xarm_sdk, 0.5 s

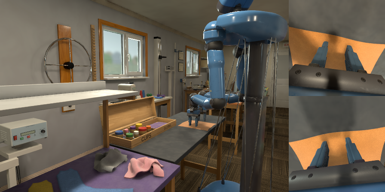R 344 -103 26, 1 0 -100, -98 -21 -1, 42. L 302 93 25, 0 1 -100, 98 21 0, 43. Base. Camera -564 1421 441, 73 -67 -12, -67 -74 -1
right.set_servo_cartesian([343.9, -103.0, 26.1, -179.6, -0.1, -77.6])
right.set_gripper_position(384)
left.set_servo_cartesian([302.3, 93.4, 24.6, 179.8, -0.4, 102.3])
left.set_gripper_position(391)
base.move(0.0, 0.0, 0.0)

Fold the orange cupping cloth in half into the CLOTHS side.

right.set_servo_cartesian([343.9, -102.8, 14.3, -179.5, -0.2, -77.6])
left.set_servo_cartesian([302.2, 93.4, 13.7, 179.8, -0.3, 102.3])
base.move(0.0, -0.2, 0.0)
